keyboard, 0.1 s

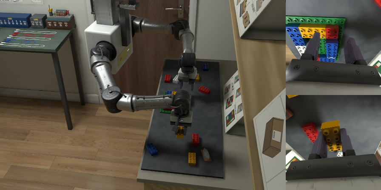R 144 1029 1151, 0 100 -1, -98 0 18, 30. L 214 1035 1529, 1 100 0, 95 -1 -32, 54. Base. Camera 1119, -2 58 82, 100 3 0

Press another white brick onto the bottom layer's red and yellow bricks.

R> d5 w27 x9 L> d7 w27 e4 z23
